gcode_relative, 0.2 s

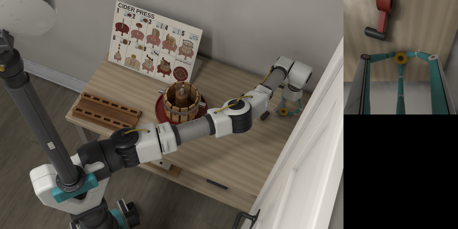R 66 -940 11, 0 0 -100, 16 -99 0, 34, tips 0 -23 199, 20 12 199, -20 12 199. Base. Camera -562 -95 1595, 45 -21 -87, -43 -90 -1

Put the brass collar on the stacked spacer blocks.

G91 G1 X0.1 Y0.0 Z12.8 A0.0 B0.0 C0.0 S17.5
M100 (thumb) 0.0 7.8 -3.7
M100 (index) -10.1 -6.3 -5.2
M100 (middle) 9.6 -4.8 -4.9
